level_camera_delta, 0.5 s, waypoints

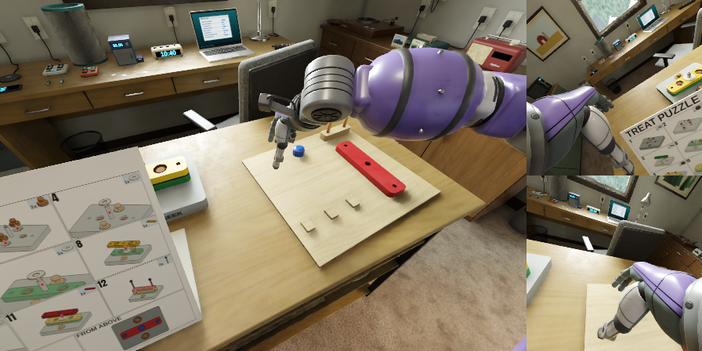R 29 321 401, -23 97 0, -2 0 100, 77, tips 15 1 124, 24 93 125, 6 93 125, -10 41 66. L -512 92 44, 0 100 0, 46 0 -89, 96, tips 15 12 123, 21 -106 124, 4 -106 125, -13 -107 122. Base. Head -27 45. Camera 439, 0 71 70, 100 0 0

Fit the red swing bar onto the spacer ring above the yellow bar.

R640517519499565498501t500500500i500500500m500500500r500500500 L500500500 B500500500
